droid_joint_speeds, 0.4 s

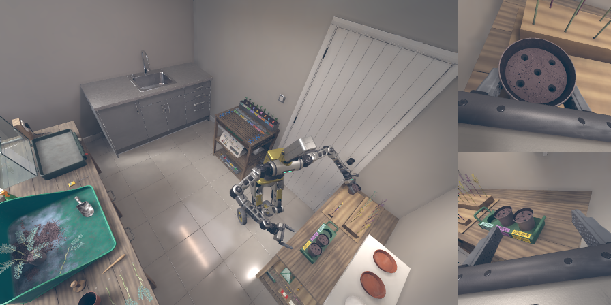R joints 101 66 -114 97 -3 20 -89, 568 -209 187, 61 75 -26, 77 -63 0, 110. L joints 78 105 -119 69 30 21 -113, 321 746 19, 82 28 -51, 32 -95 0, 74. Torso joints 385. Base. Camera 805 -892 1475, -62 30 -73, 33 94 11

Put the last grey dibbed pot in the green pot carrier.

[0.00, 0.00, 0.00, 0.00, 0.00, 0.00, 0.00, 0.00, -0.66, 0.20, 0.80, 0.21, -0.48, -0.05, 0.58, 0.36, 0.001, 0.000, 0.000, 0.000]
